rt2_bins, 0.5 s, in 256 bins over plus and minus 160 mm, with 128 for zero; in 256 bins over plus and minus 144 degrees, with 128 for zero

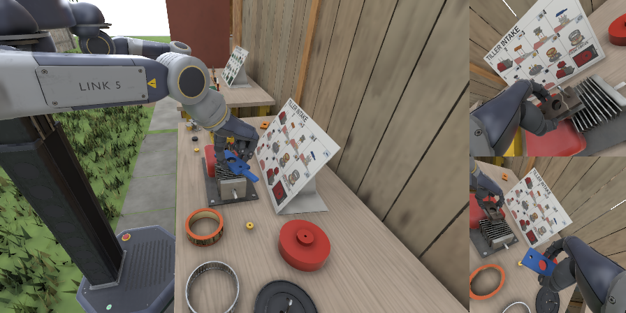R 465 -291 320, 0 0 -100, 91 42 0, 35, tips 15 22 124, 23 71 126, 6 72 125, -10 43 56, -22 42 51. L 504 32 163, 0 0 -100, -100 0 0, 39, tips 16 -20 124, 24 -74 125, 6 -74 125, -10 -42 57, -22 -41 51. Base. Camera 380 -687 606, 18 81 -56, 98 -21 1

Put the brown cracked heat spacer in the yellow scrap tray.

0 128 128 128 128 128 128 202 128 128 128 128 128 128 128 128 128 128 128 128 128 128 128 128 128 171 128 128 128 192 127 128 128 128 128 128 128 128 128 128 127 127 128 127 128 128 128 128
